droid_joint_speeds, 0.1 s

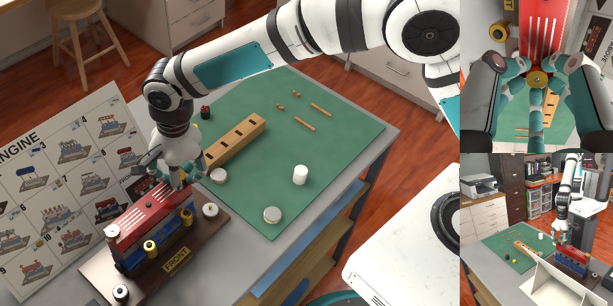R joints -33 29 98 0 53 74, 527 301 188, 0 0 -100, 75 -67 0, 32, tips 0 -24 147, 22 -7 147, 14 19 147, -15 19 147, -21 -8 146. Torso joints 757. Base. Camera 43 588 951, 47 -41 -78, -65 -76 1

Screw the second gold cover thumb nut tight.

[-0.01, 0.00, -0.01, -0.03, 0.03, -1.93, 0.80, 0.000, 0.001, -0.010, 0.000, 0.000, 0.000, 0.000, 0.000, 0.000, 0.000, 0.000, 0.000, 0.000, 0.000, 0.000, 0.000, 0.000, 0.000, 0.00]
